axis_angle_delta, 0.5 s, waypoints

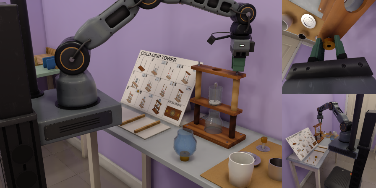R 587 -243 305, 0 0 -100, 66 75 0, 29. Base. Camera -277 -985 588, 49 81 -33, 85 -52 -2

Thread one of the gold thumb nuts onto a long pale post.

position: 0.0 0.0 -0.8; rotation: 0.00 0.00 -1.00 40.5; gripper: 0.0
base: 0.0 0.0 0.0
